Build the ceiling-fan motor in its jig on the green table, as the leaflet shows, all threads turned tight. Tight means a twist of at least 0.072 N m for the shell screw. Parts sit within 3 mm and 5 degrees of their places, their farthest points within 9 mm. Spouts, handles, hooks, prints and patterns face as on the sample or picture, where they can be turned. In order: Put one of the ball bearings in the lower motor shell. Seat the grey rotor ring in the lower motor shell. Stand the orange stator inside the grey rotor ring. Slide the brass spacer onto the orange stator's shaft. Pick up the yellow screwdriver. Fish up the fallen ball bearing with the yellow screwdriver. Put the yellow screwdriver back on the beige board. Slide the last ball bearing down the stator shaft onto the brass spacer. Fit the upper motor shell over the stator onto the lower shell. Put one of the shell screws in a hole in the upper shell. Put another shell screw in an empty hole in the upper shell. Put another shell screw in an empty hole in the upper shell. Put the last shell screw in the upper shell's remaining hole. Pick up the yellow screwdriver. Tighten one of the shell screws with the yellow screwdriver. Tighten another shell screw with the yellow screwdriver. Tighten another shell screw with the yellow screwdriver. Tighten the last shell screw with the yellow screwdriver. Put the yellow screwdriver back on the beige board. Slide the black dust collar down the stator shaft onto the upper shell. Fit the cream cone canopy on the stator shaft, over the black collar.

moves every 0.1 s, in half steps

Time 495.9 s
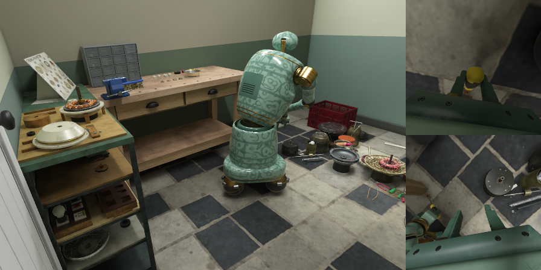C525 R661736773498595531600502502051e686648696 L602794768490598515415499447032e591671746

L494488508493498495500
L494486508493500495500
L495486510492500494500
L494486511489500494500
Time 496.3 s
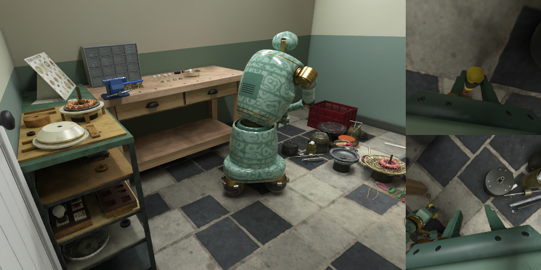C525 R661736772498595531600502502051e686648696 L600791770494599508416499446032e584670745

L494484511489500494500
L494484511492500494500
L492486509492500494500
L494486511491500492500
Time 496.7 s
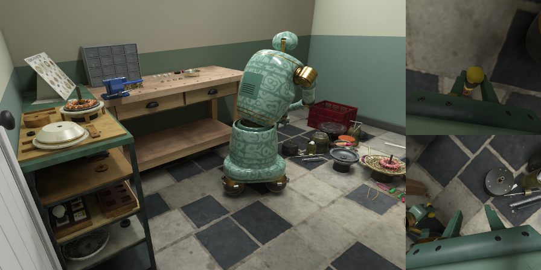C525 R661736772498595531600502502051e686648696 L599788772498600500416499446032e578669747

L492486512492500494500
L494488511492500494500
L494488511492500494500
L492490509492500497500
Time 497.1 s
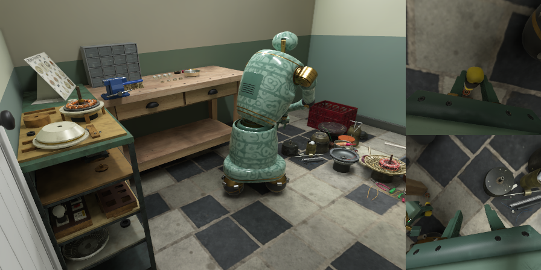C525 R661736773498595531600502502051e686648696 L598786774503600493416499446032e573668749

L491490511495500497500
L492490512495500497500
L494490511493500495500
L494492511493500495500
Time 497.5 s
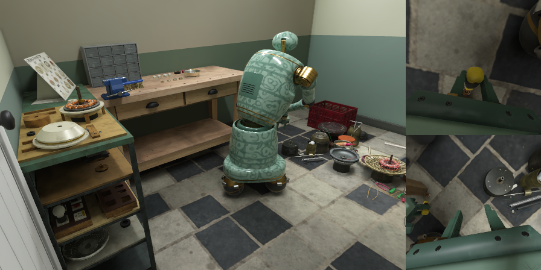C525 R661736773498595531600502502051e686648696 L596784776506599488416499446032e571668752

L494492508496500495500
L495494507497500497500
L497496505
hold
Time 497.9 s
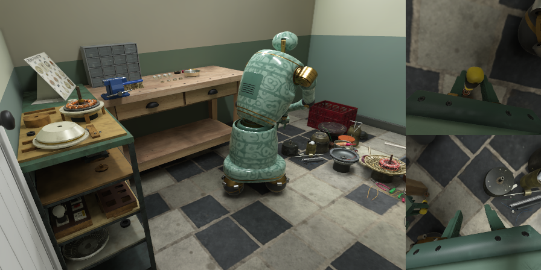C525 R661736773498595531600502502051e686648696 L595783778508599486416499446032e570667754

hold
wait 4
L498498501
hold
L497498503
